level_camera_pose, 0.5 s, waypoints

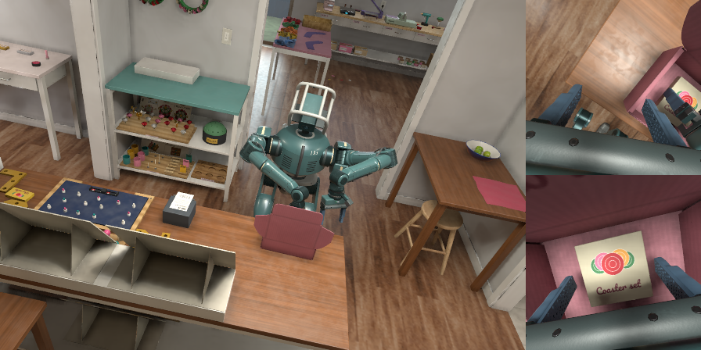R 308 1188 1170, -3 97 -25, -99 1 15, 110. L 479 1102 1208, 8 97 -22, -96 2 -27, 85. Base. Camera 1233, 9 59 80, 99 -16 0
R577797543497597475401501515110 L620775552508597478404502473085 B500500500

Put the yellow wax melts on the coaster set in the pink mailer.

R557782550490596475406499535107 L620775552507597478403502474085
